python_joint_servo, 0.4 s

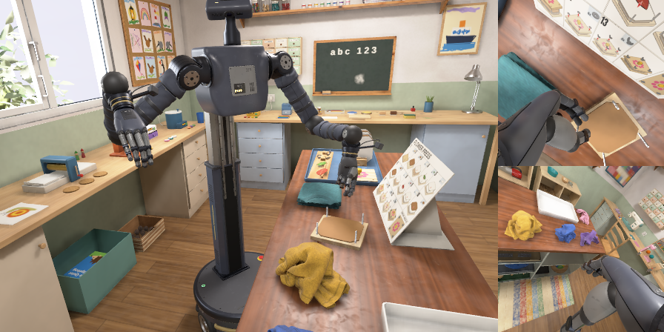R joints -23 47 56 123 68 -93 -4, 346 -505 370, 0 0 -100, 100 0 0, 96, tips 15 -12 123, 21 106 124, 4 106 125, -13 107 122, -28 104 102. L joints 15 27 -21 93 42 -85 138, 517 187 118, 37 -73 -58, 27 -52 81, 12, tips 15 -33 124, 23 -61 125, 6 -60 125, -10 -40 66, -21 -39 59. Torso joints 870. Base. Camera 1216 -718 629, -79 52 -34, 56 82 -5
right.servo_j([-0.393, 0.825, 0.983, 2.153, 1.179, -1.618, -0.067])
right.gripper.move(0.096)
right.move_thumb(0.015, -0.012, 0.123)
right.move_index(0.021, 0.106, 0.124)
right.move_middle(0.004, 0.106, 0.125)
right.move_ring(-0.013, 0.107, 0.122)
right.move_little(-0.028, 0.104, 0.102)
left.servo_j([0.266, 0.469, -0.369, 1.625, 0.741, -1.484, 2.406])
left.gripper.move(0.012)
left.move_thumb(0.015, -0.033, 0.124)
left.move_index(0.023, -0.061, 0.125)
left.move_middle(0.006, -0.060, 0.125)
left.move_ring(-0.010, -0.040, 0.066)
left.move_little(-0.021, -0.039, 0.059)
torso.move(0.870)
base.move(0.000, 0.000, 0.000)

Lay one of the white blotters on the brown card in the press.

right.servo_j([-0.393, 0.826, 0.982, 2.151, 1.179, -1.617, -0.068])
left.servo_j([0.163, 0.629, -0.272, 1.804, 0.790, -1.632, 2.457])
left.gripper.move(0.013)
left.move_middle(0.006, -0.061, 0.125)
left.move_little(-0.021, -0.040, 0.059)
